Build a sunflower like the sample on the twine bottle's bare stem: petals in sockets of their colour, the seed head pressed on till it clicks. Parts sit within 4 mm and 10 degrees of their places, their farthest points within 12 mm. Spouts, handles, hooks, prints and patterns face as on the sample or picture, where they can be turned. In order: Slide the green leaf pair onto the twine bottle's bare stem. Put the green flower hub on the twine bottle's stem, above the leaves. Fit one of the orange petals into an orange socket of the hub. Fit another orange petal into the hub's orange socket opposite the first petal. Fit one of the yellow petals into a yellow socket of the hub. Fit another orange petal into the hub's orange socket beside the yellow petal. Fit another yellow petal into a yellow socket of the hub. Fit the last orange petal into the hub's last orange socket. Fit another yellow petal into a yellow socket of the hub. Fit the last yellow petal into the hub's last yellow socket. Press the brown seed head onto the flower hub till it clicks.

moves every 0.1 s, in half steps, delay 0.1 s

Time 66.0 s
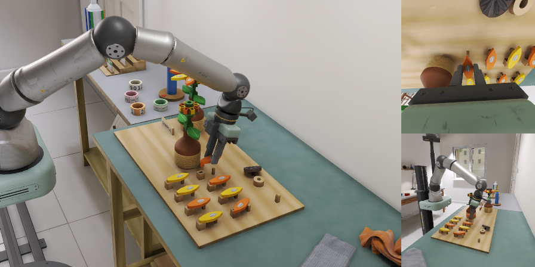C531 R518687517476596485553500415025e456592498

R537424548499476501500
R534420550500474500500
R527418551500472500500
R515418553501472501500
R497418551501472501500
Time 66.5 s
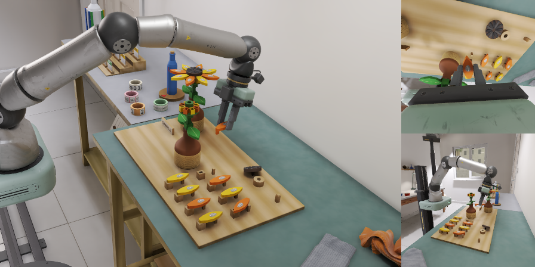C531 R526665531479596479572500430025e456592508

R479418548500474500500
R454428541500474500500e463452506
R434442531499472501500e450440491
R422458518499474501500
R424474511501476501500
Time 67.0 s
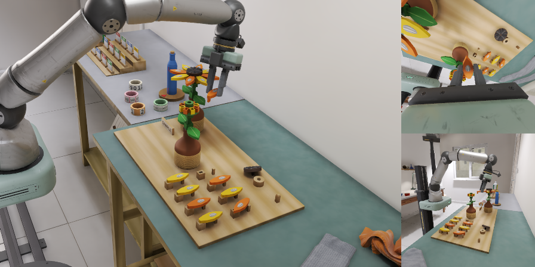C531 R515646542485596474588500452025e448582512

R443492505501482501500
R467504502500490500500
R487510501
R497508500
R500504500
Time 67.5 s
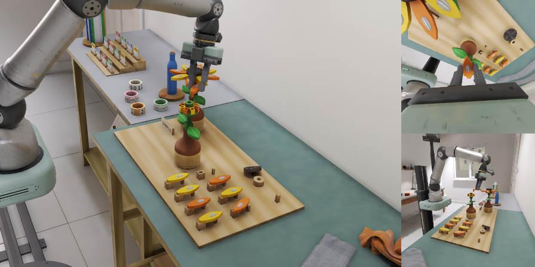C531 R504645543488596473592501462025e437572509

R500502500
hold
hold
R500506500
R500512500
R500516500
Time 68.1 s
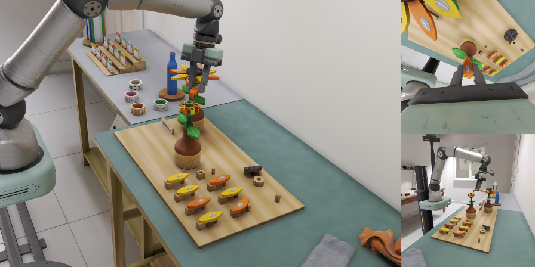C531 R504646543488596473592501462025e438572509

R500516500
R501516501501500499500
R501516501
R500514500
R500516500500498500500
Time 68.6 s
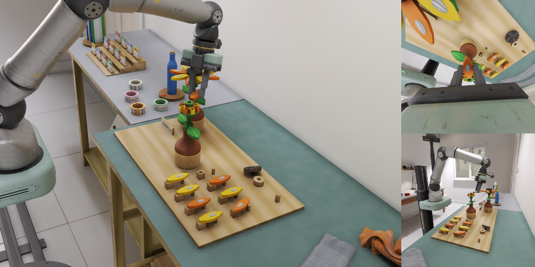C531 R504650543489596473592500462025e439573509

R501518501494498502500
R501516501490500504500
R500512500491500502500
hold
hold
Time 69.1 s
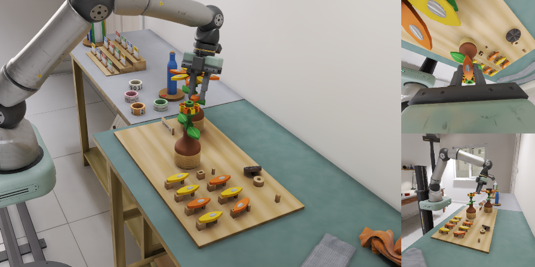C531 R505653544487594467593500463025e441575512

R500508497
R500510497
hold
hold
hold
R500502500513500497500
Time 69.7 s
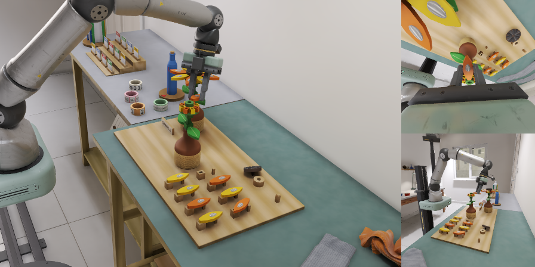C531 R505653544487594467593499463025e441575512

R500496500522500491510
R500494500517500493505
hold
hold
hold
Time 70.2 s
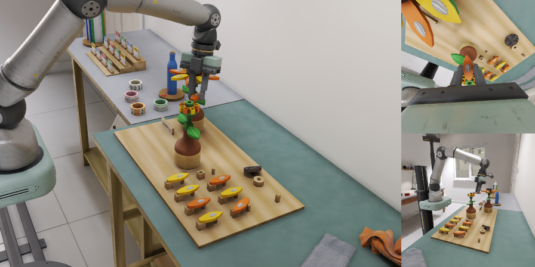C531 R505652544491597477593500463025e437572508

hold
hold
hold
R500488500
R499476499503500500500
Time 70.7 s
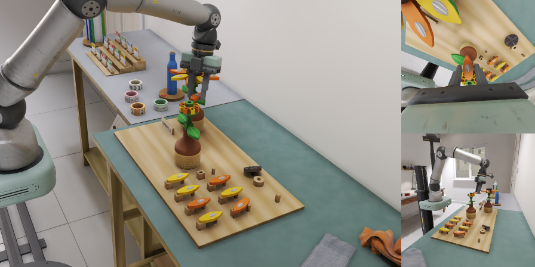C531 R505652544491597477593500463030e437572508

R496476493510500496500
R494482484516500494471
R491490478516500494500
R491498478513500497500
R495502486
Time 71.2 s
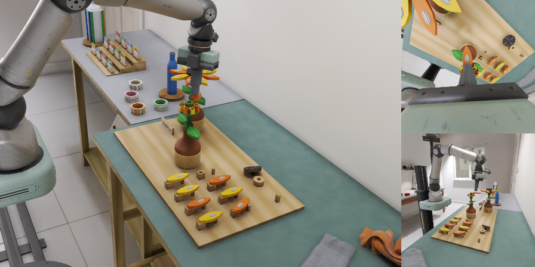C531 R503647540495599488593500463000e431567503

R499502496501500499500
hold
hold
R500508500
R500516500
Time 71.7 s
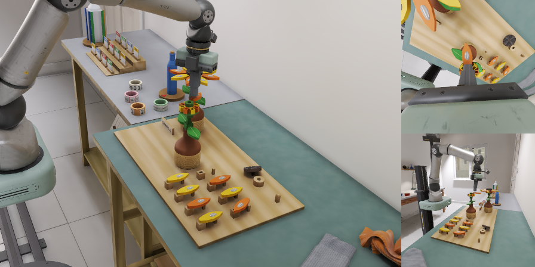C531 R503648539496599490593500463000e429566502

R501520499
R501518499
R500518500
R500512500
hold
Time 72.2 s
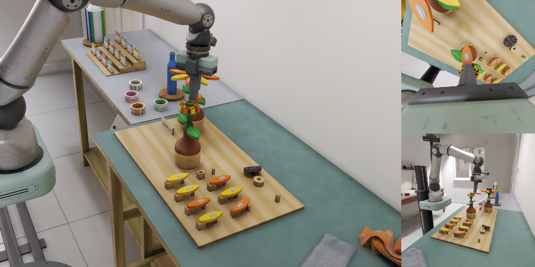C531 R503650539496599489593499463000e430566502

hold
R500512497513500497500e491498478
R500512497520500493500e482492468
R499510496514500495500
hold
hold
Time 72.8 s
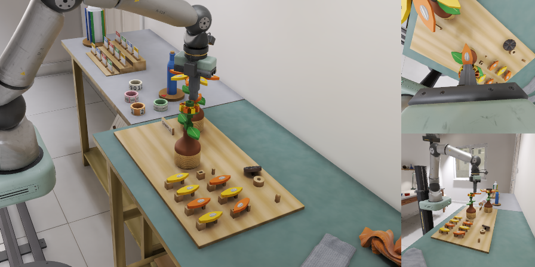C531 R503650539500600499593500463000e427565498

R501498499
R502482496501500499540
R505458488504502499500
R510444472506502498500
R525464446512504495500
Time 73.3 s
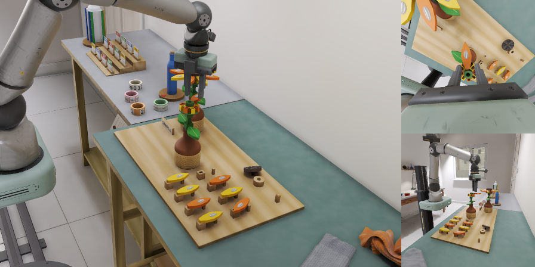C531 R503646538500600501593500462040e425564497

R535490421517508493500
R541508408520508493500
R541518410519508491500
R541526413519508491500
R538534416519508491500
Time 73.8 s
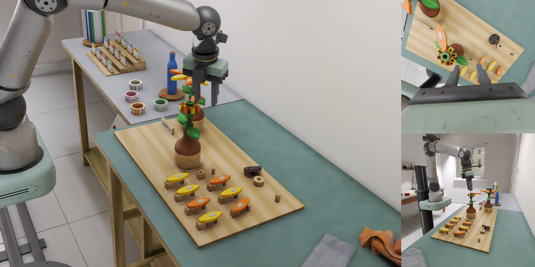C531 R512643517507599516590500456040e423564487

R538542416519510488500e508526434
R536548420519510488500
R534554424518508490500
R536558429518508490500
R533562431518508487500
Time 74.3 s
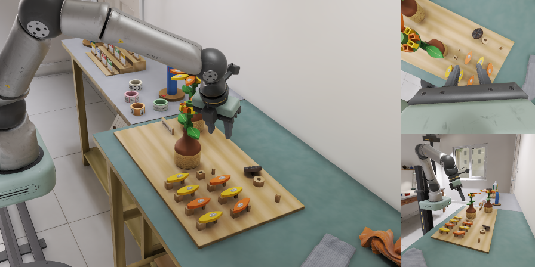C531 R522655495518593532586500449040e426572469

R531568432518508487500
R529572437518510487500
R529574442519510488500
R527572452516508488500
R525570468515508490500
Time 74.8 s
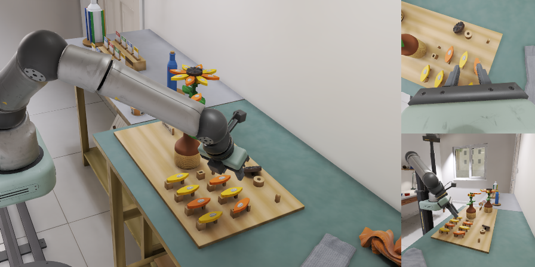C531 R531674477532583545582500442040e429589451

R518554487510506491500
R513536499506504495500
R507520505503502497500
R503512503
hold
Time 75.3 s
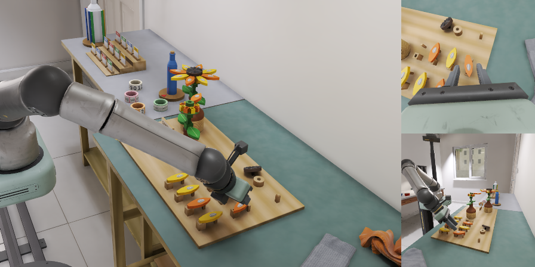C531 R536687473539577551579500439040e432601442

R500502503
hold
R500500500
R500502500
R503508503
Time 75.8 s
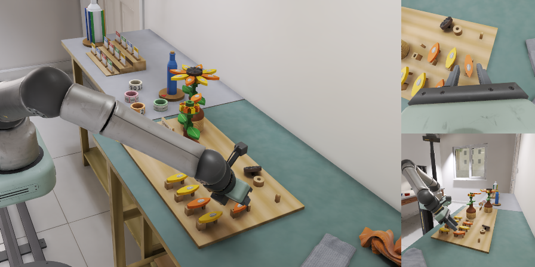C531 R536688473539577551579500439040e432601442

R505518506
R508526509
R508530509
R507524507
R504516507
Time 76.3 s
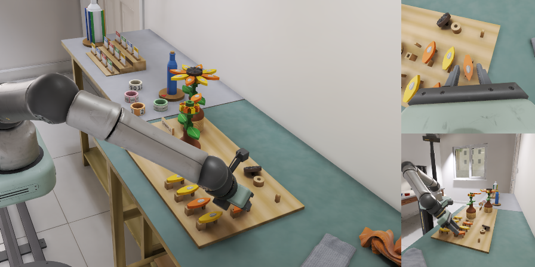C531 R537694475539577551579500439040e435604442

R503508503
hold
hold
R500498500500500500460
hold
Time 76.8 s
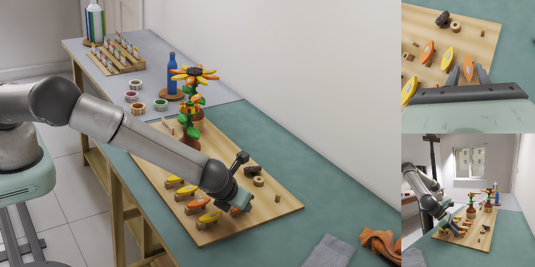C531 R538695476539577551579500439040e436606442

R500500500
hold
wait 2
R500488500
R499474501
R496456504
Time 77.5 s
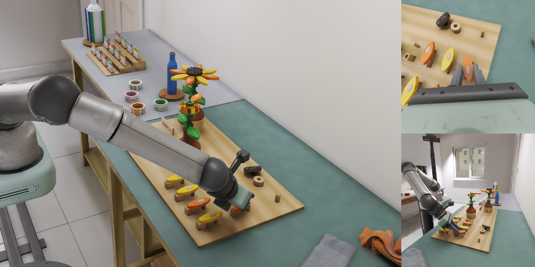C531 R538693476539577551579500439025e435605442

R491440511500496500500
R477424526500492500500
R462416539500490500500
R453412550501490501500
R450416552501490501500
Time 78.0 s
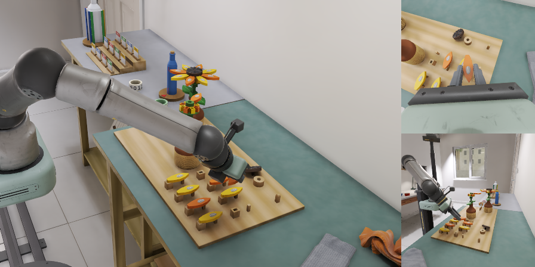C531 R531674482537577553582500443025e429593446

R448420556501488501500
R445424559501488501500e453448523
R441428563501488501500e452450524
R438434566500488500500e450450528
R435442568500488500500
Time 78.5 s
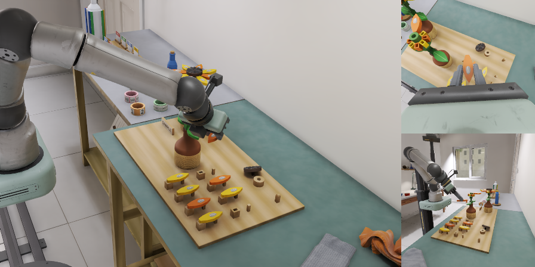C531 R516653499531577556588501452025e416577453

R432450571501488501500
R432458571501488501500
R438468568501488501500
R452486551501492501500
R470502532500494500500
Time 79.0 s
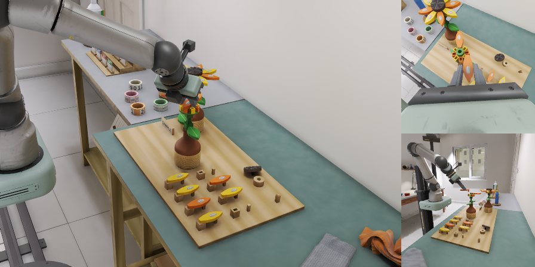C531 R498641518524577559592501461025e403565463

R486508515
R497508505
hold
hold
hold
R501506501496500501500
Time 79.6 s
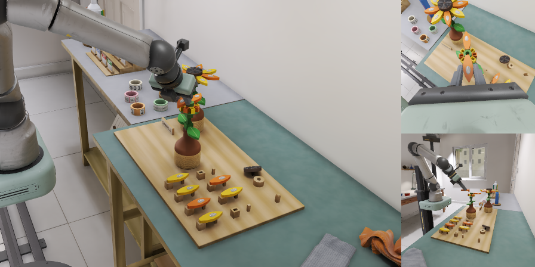C531 R496643521523577560593501463025e401564464

R501512504493500501500
R501516504490500504500
R500518500490500504500
R500518500493500501500
R499518499
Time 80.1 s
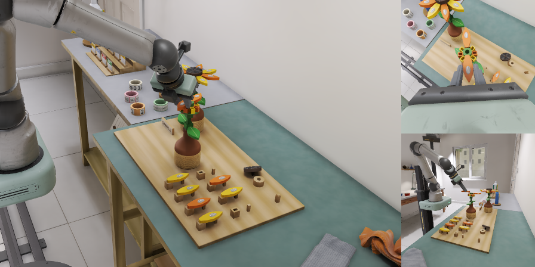C531 R496646522521581555593501463025e403563468

R499516499
R500516500
hold
hold
hold
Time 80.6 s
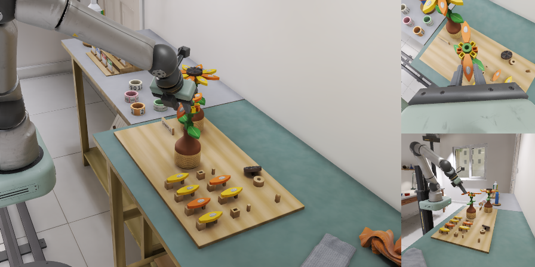C531 R496649521521582554593500463025e404563467

R500500500491502505500
R501498499482502510500
R501494501480502510500
R500494500481504509510
R500496500487502506505
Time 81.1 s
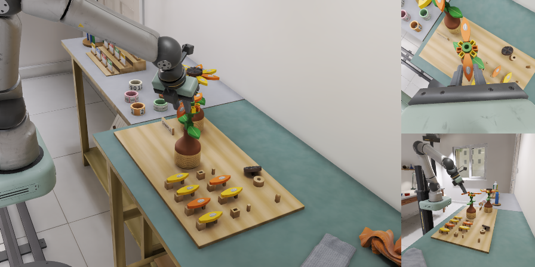C531 R496649521517588545592501462025e405561474

hold
hold
hold
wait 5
R499502501
hold
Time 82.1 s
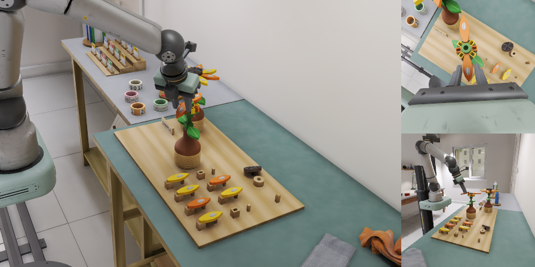C531 R496648521515591540592502461030e406560477

hold
hold
R500490500
R500482500
R503482503494500502500
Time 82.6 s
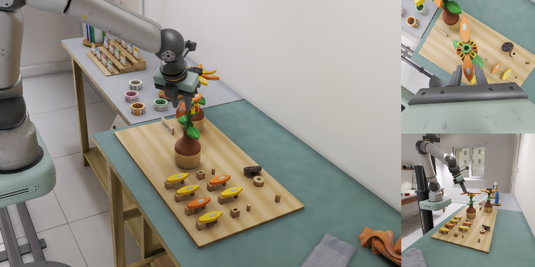C531 R495647521515591540592502461030e406559478

R502488506487500503471
R502494509480500507500
R502500509472498511500
R504502510468498512500
R502502509468498512500
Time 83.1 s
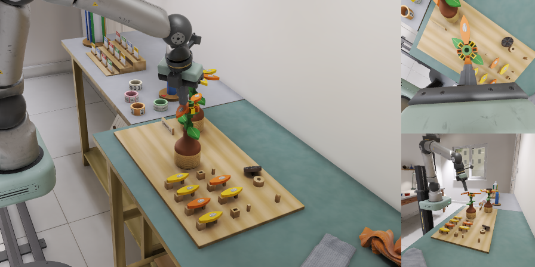C531 R496645523508597523592501461000e409558484

R502502509470498511500
R505502509471500510500
R504502510477500507500
R504502510486498505500
R502508509491498502500
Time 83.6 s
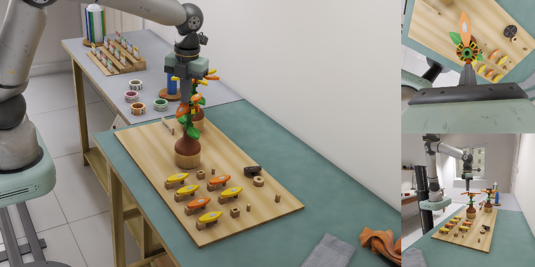C531 R497646526499600498593500462000e418561491

R501514504497500500500
R500518503
R501520504
R503526503
R500524497
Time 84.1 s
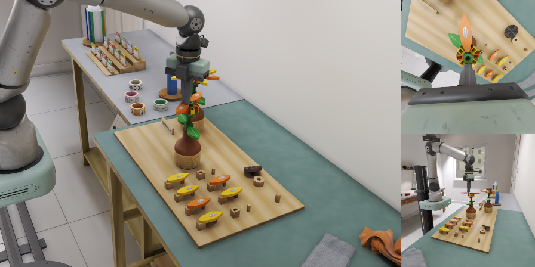C531 R498649527499600496593499462000e421562492

R499516499
R499512499
hold
hold
R499498499
R499484499501500501540
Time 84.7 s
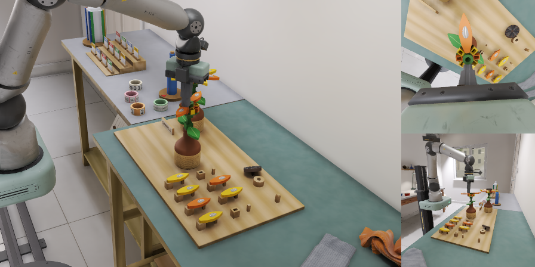C531 R497650527499600496593499462000e421562492

R491470492503504500500
R481466485506510498500
R474476477513520494500
R469490471519528491500
R467496468519530488500
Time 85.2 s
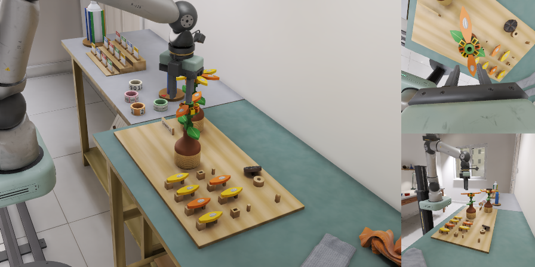C531 R493644523502600503588500452040e412558492

R468500470518530487500
R471506467518530487500
R474512464518532487500
R479518465516532485500
R485524468515530484500
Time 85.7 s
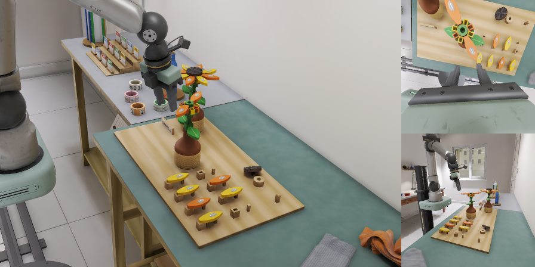C531 R485645514518597517570500428040e393552500

R490532471514530482500
R495538473512528484500
R500544476508520488500
R506546479505512493500
R509548486
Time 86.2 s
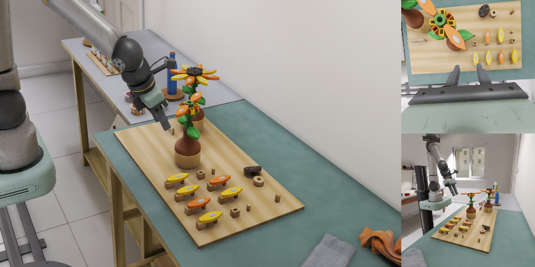C531 R483655506536591521551500414040e387551504

R512548489
R513548491e539514444
R515548492
R516548494
R519548497
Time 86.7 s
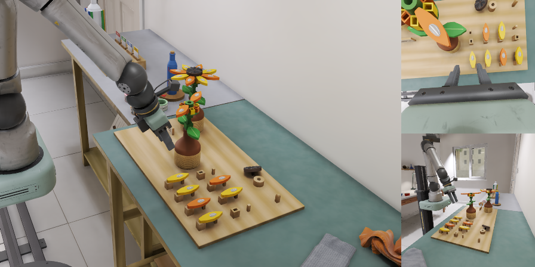C531 R487669504536591521550500413040e397554490

R520546498
R520546498
R518546500
R517546501
R514542504
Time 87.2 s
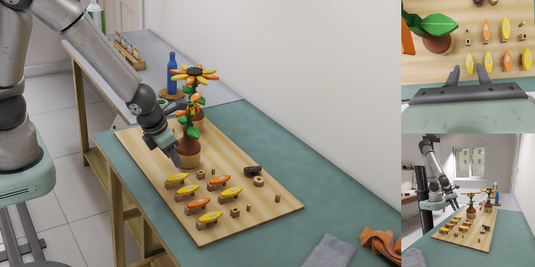C531 R492682503536591521550500413040e411560482

R511536504
R507524502
R504514502
hold
hold
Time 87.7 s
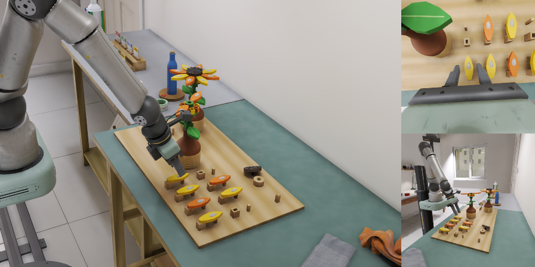C531 R494689504536591521550500413040e419564480

hold
hold
R501510501
R504520502
R507528502
R505530503
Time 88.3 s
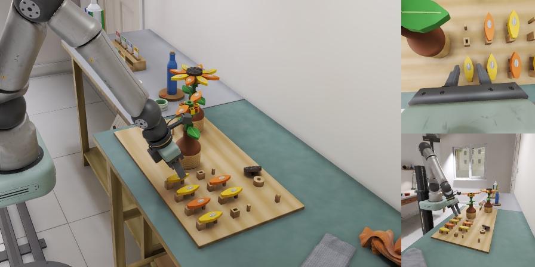C531 R495692504536591521550500413040e421565479

R505524503
R504516502
R503508500
hold
hold
